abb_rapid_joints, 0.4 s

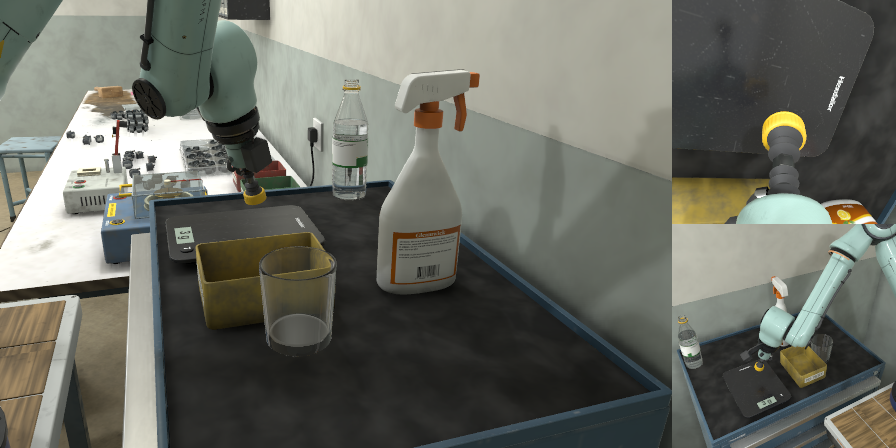R joints -6 37 57 131 -82 34 5, 597 337 83, 23 21 -95, 82 49 31, 0. Camera 473 -430 347, 29 88 -37, 95 -30 1
MoveAbsJ [-6.4,37.1,57.1,130.7,-81.6,33.8,4.6], vmax, fine, tool0;
g_MoveTo 0.0;

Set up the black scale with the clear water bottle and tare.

MoveAbsJ [-4.1,29.6,55.2,138.6,-90.5,31.9,30.5], vmax, fine, tool0;
